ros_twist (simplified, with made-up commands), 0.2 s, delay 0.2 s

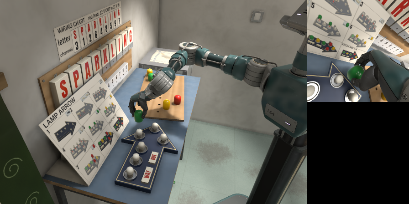R 529 -360 136, 2 0 -100, 48 -88 1, 33, tips 13 23 124, 23 70 125, 4 71 125, -10 42 56, -22 41 51. Base. Camera 840 417 758, -37 -75 -55, -90 43 3

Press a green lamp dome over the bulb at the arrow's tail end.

twist: {linear: {x: 0.121, y: 0.217, z: 0.001}, angular: {x: 0.00, y: 0.01, z: 0.05}}
gripper: {position: 0.018}
thumb: {thumb_x: 0.000, thumb_y: 0.000, thumb_z: 0.000}
index: {index_x: 0.000, index_y: 0.000, index_z: 0.000}
middle: {middle_x: 0.000, middle_y: 0.000, middle_z: 0.000}
ring: {ring_x: 0.000, ring_y: 0.000, ring_z: 0.000}
little: {little_x: 0.000, little_y: 0.000, little_z: 0.000}
cmd_vel: {linear: {x: 0.000, y: 0.000}, angular: {z: 0.00}}
